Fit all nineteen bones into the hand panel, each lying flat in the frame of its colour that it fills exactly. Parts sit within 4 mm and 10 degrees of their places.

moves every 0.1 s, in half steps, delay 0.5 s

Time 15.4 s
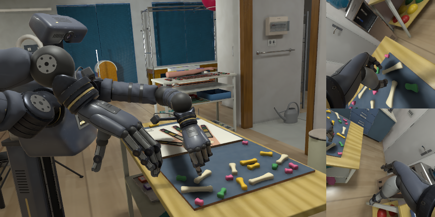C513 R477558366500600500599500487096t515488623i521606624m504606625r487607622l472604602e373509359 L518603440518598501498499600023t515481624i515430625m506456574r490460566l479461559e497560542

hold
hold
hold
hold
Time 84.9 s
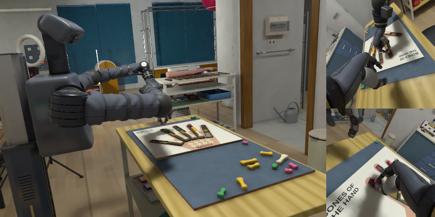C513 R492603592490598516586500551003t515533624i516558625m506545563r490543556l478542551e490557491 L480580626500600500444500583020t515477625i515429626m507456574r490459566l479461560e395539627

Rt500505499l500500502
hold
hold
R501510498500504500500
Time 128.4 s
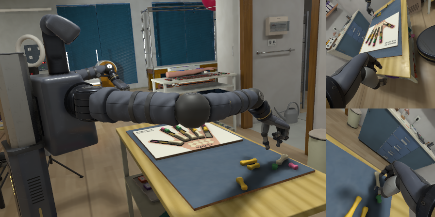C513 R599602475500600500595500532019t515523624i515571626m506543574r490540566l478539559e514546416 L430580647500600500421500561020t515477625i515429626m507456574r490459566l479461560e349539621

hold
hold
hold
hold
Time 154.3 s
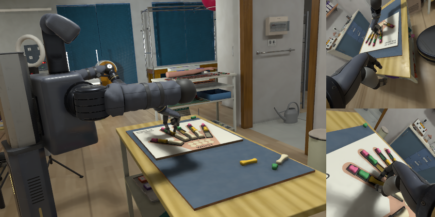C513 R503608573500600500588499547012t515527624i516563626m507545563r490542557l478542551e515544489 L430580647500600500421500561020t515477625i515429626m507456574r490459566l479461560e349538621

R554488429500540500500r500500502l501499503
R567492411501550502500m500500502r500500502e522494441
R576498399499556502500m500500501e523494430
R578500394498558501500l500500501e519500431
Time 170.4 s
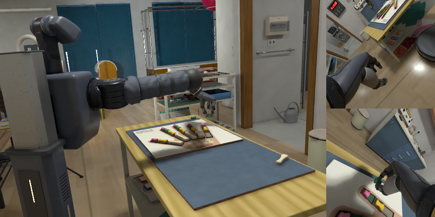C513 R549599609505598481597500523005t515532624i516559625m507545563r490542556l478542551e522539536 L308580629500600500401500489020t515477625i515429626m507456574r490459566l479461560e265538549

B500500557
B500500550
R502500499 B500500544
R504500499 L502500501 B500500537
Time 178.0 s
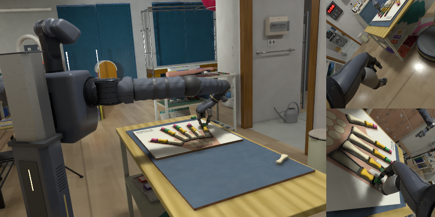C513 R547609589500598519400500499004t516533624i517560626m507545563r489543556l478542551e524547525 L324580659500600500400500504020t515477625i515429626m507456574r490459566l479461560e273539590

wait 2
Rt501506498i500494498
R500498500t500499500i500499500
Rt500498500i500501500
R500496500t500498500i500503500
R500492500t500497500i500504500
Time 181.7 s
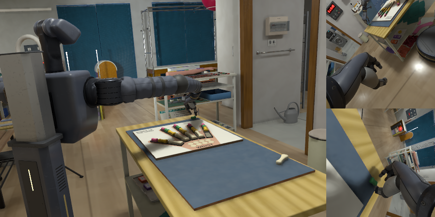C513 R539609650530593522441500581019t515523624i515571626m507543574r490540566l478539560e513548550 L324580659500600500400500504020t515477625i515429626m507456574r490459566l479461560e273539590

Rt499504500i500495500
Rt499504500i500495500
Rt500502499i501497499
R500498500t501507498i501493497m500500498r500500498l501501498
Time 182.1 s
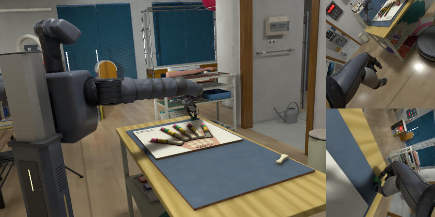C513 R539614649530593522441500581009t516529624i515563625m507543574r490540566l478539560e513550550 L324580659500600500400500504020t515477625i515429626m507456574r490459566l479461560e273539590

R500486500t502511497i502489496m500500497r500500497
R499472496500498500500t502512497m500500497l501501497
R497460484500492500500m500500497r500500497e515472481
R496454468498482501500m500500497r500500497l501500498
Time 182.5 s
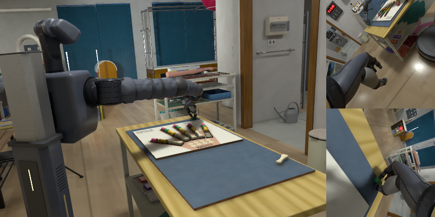C513 R539614649530593522441500581006t515531625i515560626m507543574r490540566l478539560e513550550 L324580659500600500400500504020t515477625i515429626m507456574r490459566l479461560e273539590

R494456439498466501500t501511497m500500497l500500498
R490468411501452502500m500500497r500500497l500500498
R486482387501438502500e537494415
R484492373500430500500i502489496m500500497r500501497l500501498
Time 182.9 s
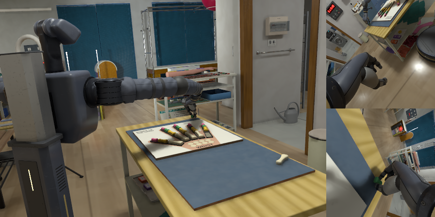C513 R539610649530593522440500580004t516532624i516559625m507543571r490540563l479540557e515547548 L324580659500600500400500504020t515477625i515429626m507456574r490459566l479461560e273539590

R484496371498426501500
R484502371498426501500m500500497r500501498l500501498
R485508383499432502500e510502451
R488510401499442502500e507496462
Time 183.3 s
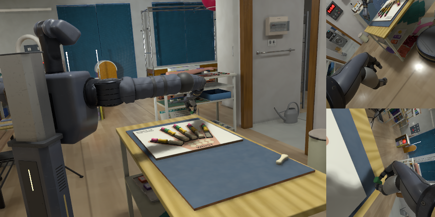C513 R537602634522593530420500559004t516532624i516559625m507544567r490540560l479540555e522544532 L324580659500600500400500504020t515477625i515429626m507456574r490459566l479461560e273539591

R489514430498458501500m500501499r500501499l500501499
R493516458498474501500
R497514482
R500512494i501490497r500501499
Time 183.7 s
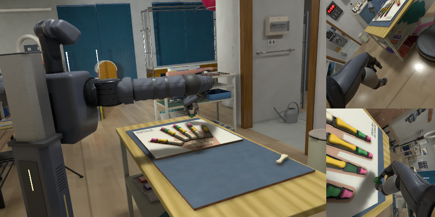C513 R532601606504593538400501509004t516532624i516559625m507544564r490541557l478541552e526545517 L324580659500600500400500504020t515477625i515429626m507456574r490459566l479461560e273539591

R501506498498500501500
R500502500
hold
hold
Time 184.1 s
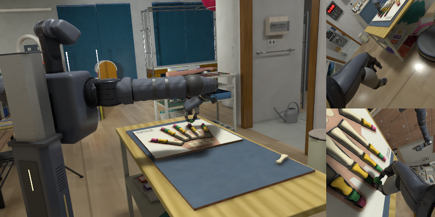C513 R529604593494593537402501482005t516532624i516559625m507545563r490542556l478542551e526545513 L324580659500600500400500504020t515477625i515429626m507456574r490459566l479461560e273539590

hold
R501510498502498499500
R501518498504496499500
R501520498
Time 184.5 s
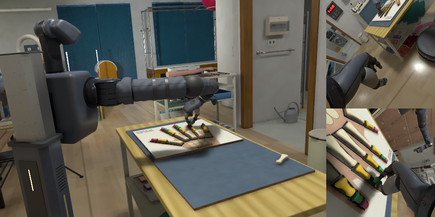C513 R529605592493593536402500481005t516532624i516559625m507545563r490543556l478542551e526545514 L324580659500600500400500504020t515477625i515429626m507456574r490459566l479461560e273539590

R500518500
R500512500
R500506500
hold
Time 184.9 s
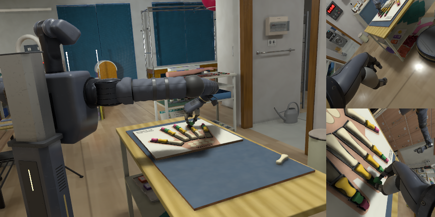C513 R530607592493592538402501480005t516532624i516559625m507545563r490543556l478542551e526546513 L324580659500600500400500504020t515477625i515429626m507456574r490459566l479461560e273539590

hold
Rt502511496
hold
hold
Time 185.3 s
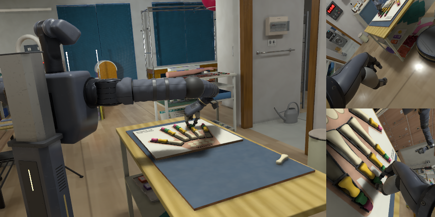C513 R530610592493592538402501480005t516532624i516559625m507545563r490543556l478542551e526547514 L324580659500600500400500504020t515477625i515429626m507456574r490459566l479461560e273539591

Rt501505499i501494498
Rt499500501i500499500
R500498500t499498500i500501500
R500496500t500498500i500503500
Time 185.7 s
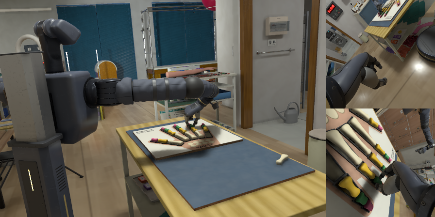C513 R530610592493592538402501480005t516532624i516559626m507545563r490543556l478542551e526547514 L324580659500600500400500504020t515477625i515429626m507456574r490459566l479461560e273539591

R500492500t500497500i500504500
R500486500t500493500i499509500m500500502r500499502l500499501
R500478500i499509500m500497504r500497503l501498505
R499470498501502502500m499499507r500498506l500499503
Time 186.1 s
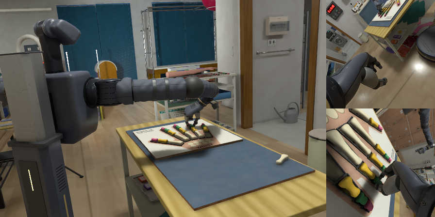C513 R530610592493592538402501480007t516531625i516560626m507545563r490543556l478542551e526547514 L324580659500600500400500504020t515477625i515429626m507456574r490459566l479461560e273539591

R503472491500508500500m499500506r500499504l501499505
R511478480498520501500m500501506l501499504
R522484464496538501500m500500505r500500502
R532488448496554499500m500500502r500500502l500499502
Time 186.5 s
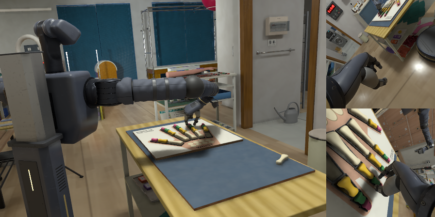C513 R530607592493592538402501480016t516525624i515568626m507544565r490541558l478541553e526546513 L324580659500600500400500504020t515477625i515429626m507456574r490459566l479461560e273539591

R540492433494568500500m500500502r500500502l500500502
R545494428492578502500r500500502l500500501
R548498425493582504500r500500502
R548498425495582504500r500500502
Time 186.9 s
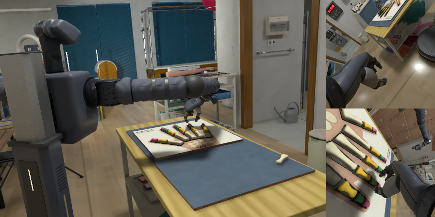C513 R532602588499593537400500496019t515523624i515571626m506543573r490540562l479539558e526545505 L324580659500600500400500504020t515477625i515429626m507456574r490459566l479461560e273539590

R548500425495582506500
R549500427496582507500e465492419
R551500426496582507500e464494431
R551500426496582507500
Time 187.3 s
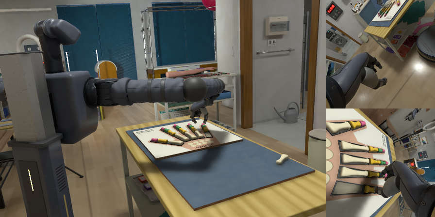C513 R543601572517595527414501551019t515523624i515571626m507543574r490540565l479539559e523544481 L324580659500600500400500504020t515477625i515429626m507456574r490459566l479461560e273539591

R551500426498582507500
R551498426500582508500
R552498425500582508500
R554500425500582508500
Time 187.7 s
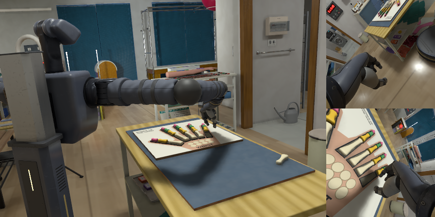C513 R554601554524596510460500592019t515523624i515571626m507543574r490540566l479539559e514542462 L324579659500600500400500504020t515477625i515429626m507456574r490459566l479461560e273539591

R552500425502582508500e483470484
R552500425504582507500e486480488
R554502423506582506500e492486494
R556500422506584505500e494492495
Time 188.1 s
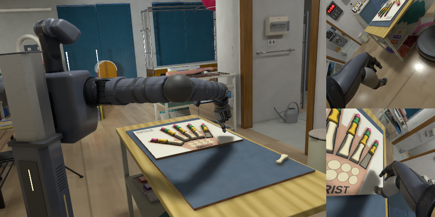C513 R565601537520598495522500598019t515523624i515571626m507543574r490540566l479539559e507535453 L324580659500600500400500504020t515477625i515429626m507456574r490459566l479461560e273539590

R554500423507584504500
R554500423507582502500
R554500423507582502500
R552502423506584500500
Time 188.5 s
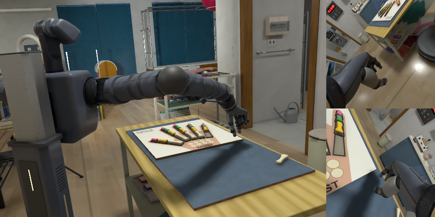C513 R576601520509599489575500567019t515523624i515571626m507543574r490540566l479539559e504529450 L324580659500600500400500504020t515477625i515429626m507456574r490459566l479461560e273539590

R551504422506584500500
R550508424508580498500
R546514432505574496500
R538522440506564498500
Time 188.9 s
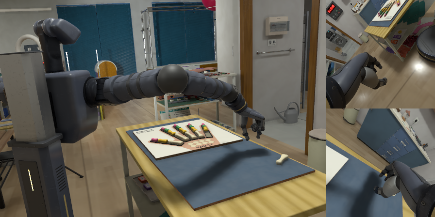C513 R587601502501600492600500510019t515523624i515571626m507543574r490540566l479539559e505529451 L324580659500600500400500504020t515477625i515429626m507456574r490459566l479461560e273539590

R527528458504544499500
R516532476501526498500
R507524489499512498500
R501512498500504500500
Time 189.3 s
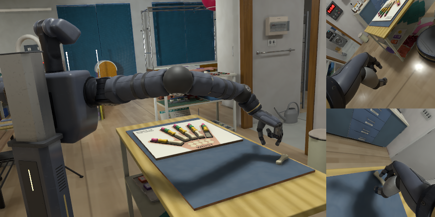C513 R598602485499600498587499451019t515523624i515571626m507543574r490540566l479539559e510532457 L324580659500600500400500504020t515477625i515429626m507456574r490459566l479461560e273539590

R499506502
hold
R500500500
hold
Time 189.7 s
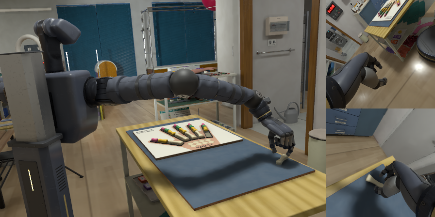C513 R602608479500600500573500432019t515523624i515571626m507543574r490540566l479539559e514534463 L324580659500600500400500504020t515477625i515429626m507456574r490459566l479461560e273539590

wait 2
R501512498t499504500i500495500
R503522497i500494500e503514503
R502522499t500504500i500494500e504510505
R500514500t500504500i500494500e503506503
R500506500t500504500i500494500e501502502
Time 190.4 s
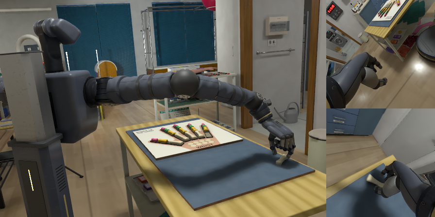C513 R602609479500600500573500432019t515523624i515571626m507543574r490540566l479539559e514535463 L324580659500600500400500504020t515477625i515429626m507456574r490459566l479461560e273539590

Rt500504500i501493500
R500500500t500504500i501493500
Rt500504500i501493500
Rt500502499i500496498
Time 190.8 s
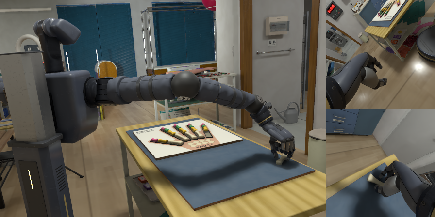C513 R602613479500600500573500432012t515527624i515566626m507543574r490540566l479539559e515536464 L324580659500600500400500504020t515477625i515429626m507456574r490459566l479461560e273539590

R498498501t500507498i501492497m500500498r500500498l500500499
R498488501t501512496i502489495m500500497r500500497l501500497
R500472500500498500500m500500497
R495460506500490500500t502513496i502488496m500500497r500500497l501501497
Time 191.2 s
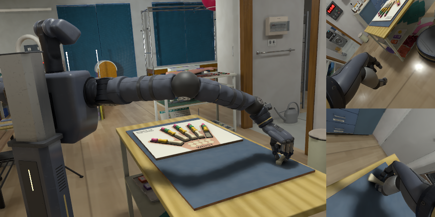C513 R603613479500600500573500432006t515531625i516559626m507543574r490540566l479539559e515536464 L324580659500600500400500504020t515477625i515429626m507456574r490459566l479461560e273539590

R490454514500480500500t501512497m500500497r500500497l501500498
R479458527500462500500m500500497l500500498
R471468540500442500500m500500497r500500497l500500498
R463482551500428500500
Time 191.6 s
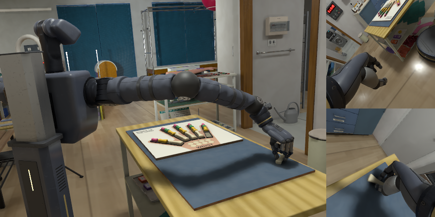C513 R602612479500600500573500432004t515531624i516558625m507543572r490540564l479539558e514536463 L324580659500600500400500504020t515477625i515429626m507456574r490459566l479461560e273539590

R459490558500420500500m500500497r500501497l500501498
R458496561501416502500e468500464
R456500562502416501500t502512497m500500497l500501498e477510472
R456502562502416499500m500500497r499501499e486514481
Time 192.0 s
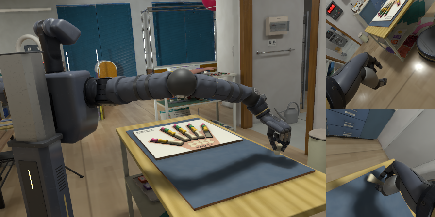C513 R599603483500600499587500450004t515531624i516558626m507544569r491540561l479539555e509532455 L324580659500600500400500504020t515477625i515429626m507456574r490459566l479461560e273539591

R458500561500414500500e492524488
R458500561501414502500e501538496
R458500561502416501500m500501499r500501499l500501499e507546502
R458500561502416501500e519550515
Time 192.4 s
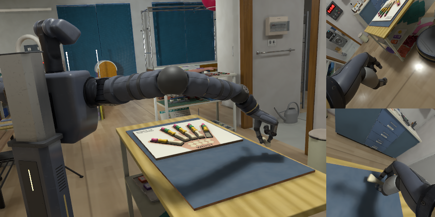C513 R590601496500600499600500509004t515531624i516558626m507544566r491541558l479540553e502531448 L324580659500600500400500504020t515477625i515429626m507456574r490459566l479461560e273539591

R459500563501414502500e525546528
R459500563500414500500
R458500561500414500500
R457500559500414500500
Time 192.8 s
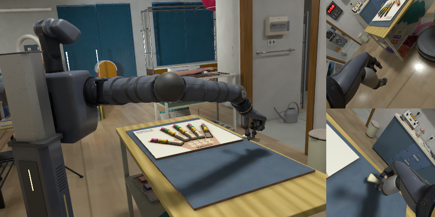C513 R581601510500600499574500567004t515531624i516558626m507544563r490541557l478541552e502538447 L324580659500600500400500504020t515477625i515429626m507456574r490459566l479461560e273539590

R458498561500414500500
R458500561500416500500
R458500561500416500500
R456500562500416500500
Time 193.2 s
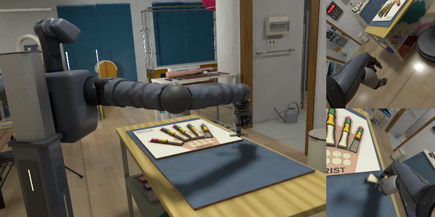C513 R572601524500600500518500598005t515531624i516558626m507545563r490542556l478542551e509546454 L324580659500600500400500504020t515477625i515429626m507456574r490459566l479461560e273538590

R456500562500416500500
R458502561498416501500
R459504558498416501500
R462506553500424500500
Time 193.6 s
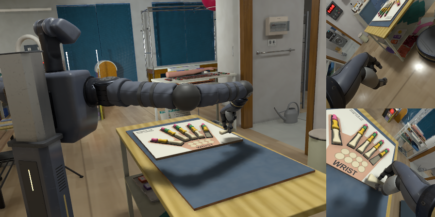C513 R563601537500600500455500589005t515532624i516558626m507545563r490542556l478542551e518545470 L324580659500600500400500504020t515477625i515429626m507456574r490459566l479461560e273538590

R466508546500436500500
R476512532500456500500
R487514521500474500500
R496514507500488500500
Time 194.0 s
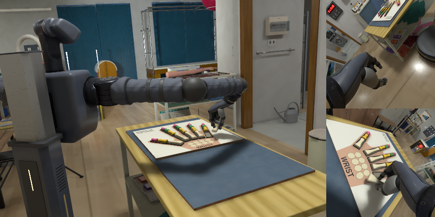C513 R553601551500600500410500543005t515532624i516558626m507545563r490542556l478542551e525543491 L324580659500600500400500504020t515477625i515429626m507456574r490459566l479461560e273538590

R498510501
R500504500
hold
R500500500
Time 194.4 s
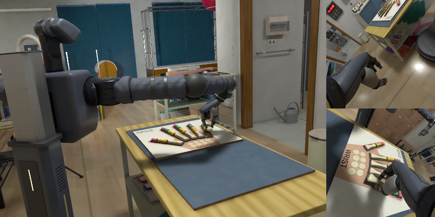C513 R547603560500600500400500502005t515532624i516558626m507545563r490542556l478542551e526543503 L324580659500600500400500504020t515477625i515429626m507456574r490459566l479461560e273538590

hold
hold
R498510499498502501500
R498520499
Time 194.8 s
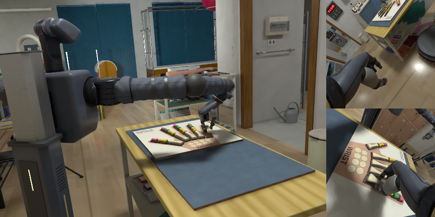C513 R547605561500600500400500499005t515532624i516558626m507545563r490542556l478542551e526543504 L324580659500600500400500504020t515477625i515429626m507456574r490459566l479461560e273538590

R498522501498502501500
R500518500
R500512500
R500506500
R500502500
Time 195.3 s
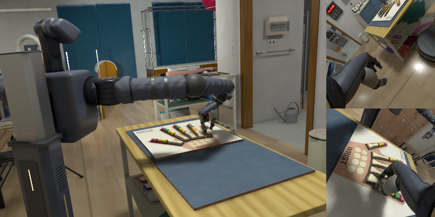C513 R547607561500600499400500500005t515532624i516558626m507545563r490542556l478542551e526543504 L324580659500600500400500504020t515477625i515429626m507456574r490459566l479461560e273538590

hold
hold
hold
hold
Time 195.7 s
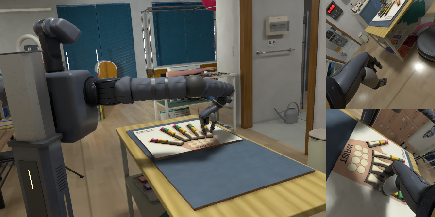C513 R547610561499600499400499501005t515531624i516558626m507545563r490542556l478542551e526544505 L324580659500600500400500504020t515477625i515429626m507456574r490459566l479461560e273538590

Rt501506498i501494498
Rt500501500i500499500
R500498500t500498500i500502500
Rt500498500i500503500
R500492500t500497500i499504500
R499486498t500493500i499509500m500500502r500499502l500499501
R499478498i499510500m500497504r500497503l501497503
R499468498t500496500m500499507r500499506l500499504
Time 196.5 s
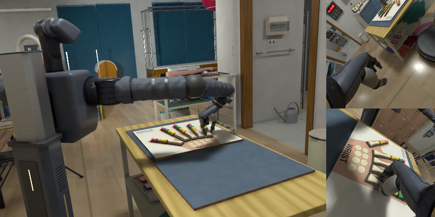C513 R547610561499600499400499501007t515530625i516559626m507545563r490542556l478542551e526544505 L324580659500600500400500504020t515477625i515429626m507456574r490459566l479461560e273538590

R498452488m500500504r500499504l500499503
R496442474m499500506r500500503l500501504
R492448448m499500505r500500502l501499504
R487460424r500500502l501499504
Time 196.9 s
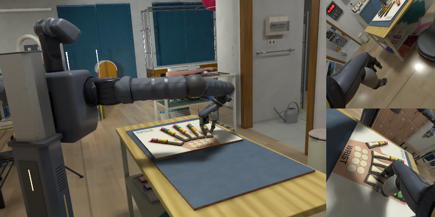C513 R547607561499600499400499501017t515524625i515567626m507544565r490541558l478541552e526544504 L324580659500600500400500504020t515477625i515429626m507456574r490459566l479461560e273538590

R485476404500500500500r500500502
R485484396m500501501r500500502e475520399 Le498500501
R486478408500500500500r500500502
R488472426500500500500
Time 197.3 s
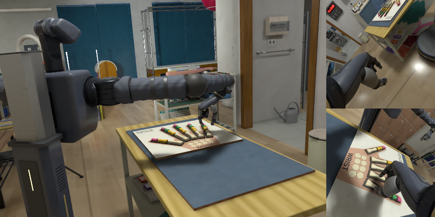C513 R546596554500600499400500501019t515523625i515571626m506543572r490540562l478540557e526542496 L324580659500600500400500504020t515477625i515429626m507456574r490459566l479461560e273538590

R488468435m500500501
R488466428e474480443 Le502500499
R489464422e469452439 Le499500498
R490466432e468450449
